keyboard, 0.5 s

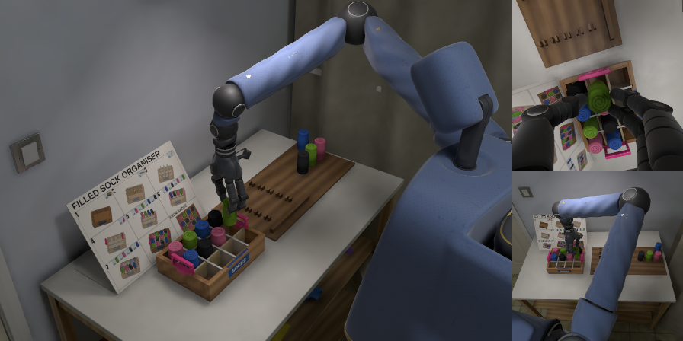R -84 1004 1315, 2 100 2, 56 1 -83, 36, tips 0 -29 176, 15 31 178, -15 28 178. Base. Camera 1960, 0 56 83, 100 0 0

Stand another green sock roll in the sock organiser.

> f64 s1 i1 x15
